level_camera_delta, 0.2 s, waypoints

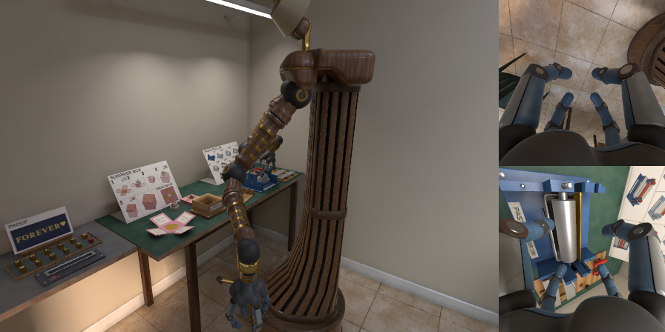R 91 686 2128, -40 86 33, -7 -38 92, 122, tips 0 -79 179, 63 0 179, 0 63 179, -63 0 179. L -1 830 812, 0 100 0, -45 0 90, 59, tips 0 40 179, 39 0 179, 0 -39 179, -39 0 179. Base. Camera 826, 0 30 95, 100 0 0

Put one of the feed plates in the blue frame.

R511465518498500497478t500512500i489500500m500489500r511500500 L500500500500500500501t500500500i501500500m500500500r500500500 B500500500
